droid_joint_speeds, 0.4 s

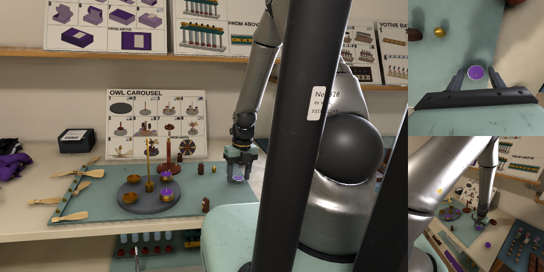R joints 1 43 5 121 -10 17 2, 464 22 828, 0 0 -100, 17 -98 0, 58. Torso joints 579. Camera -304 291 1295, 92 -17 -36, -16 -99 4

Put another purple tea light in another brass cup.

[0.00, 0.00, 0.00, 0.00, 0.00, 0.00, 0.00, 0.74, 0.000]
